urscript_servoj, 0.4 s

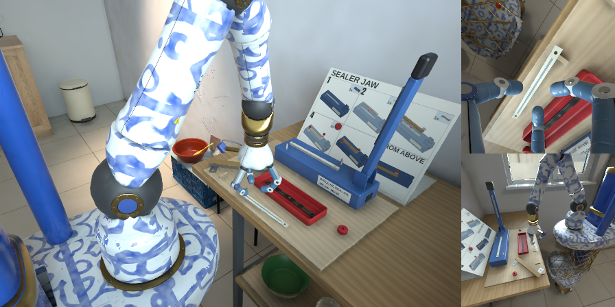R joints 21 25 36 130 -27 32 31, 396 65 823, -1 1 -100, 100 7 -1, 40, tips 0 -31 134, 23 13 133, -22 13 133. Torso joints 478. Base. Camera -44 -425 1355, 50 68 -54, 80 -60 -1
servoj([0.3721, 0.4395, 0.6287, 2.2703, -0.4697, 0.5624, 0.5440])
rq_move(184)
set_thumb([0.000, -0.031, 0.134])
set_index([0.023, 0.013, 0.133])
set_middle([-0.022, 0.013, 0.133])
set_torso([0.478])
set_base([0.000, 0.000, 0.0000])

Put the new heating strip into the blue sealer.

rq_move(229)
set_thumb([0.000, -0.022, 0.130])
set_index([0.006, 0.003, 0.123])
set_middle([-0.006, 0.003, 0.123])
